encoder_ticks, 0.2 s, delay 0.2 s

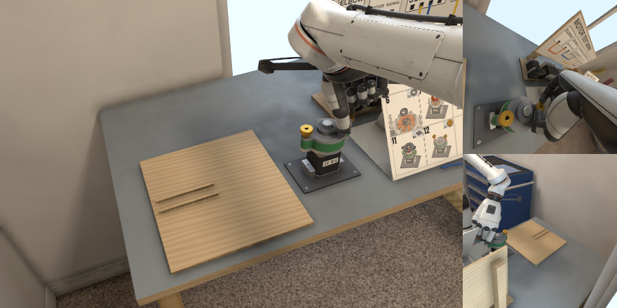R joints 9 0 105 -61 74 37, 542 -203 121, -20 -14 -97, 56 -83 1, 6, tips 23 47 154, 25 85 155, 9 62 93, -14 58 83, -30 58 75. Torso joints 300. Camera 107 315 635, 65 -35 -67, -53 -85 -7
2147,2048,3238,1349,2895,2469,6,23,47,154,25,85,155,9,62,93,-14,58,83,-30,58,75,300

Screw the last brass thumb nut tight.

2135,2077,3205,1310,2973,2508,0,27,69,144,29,67,145,9,64,89,-15,60,80,-30,60,72,300
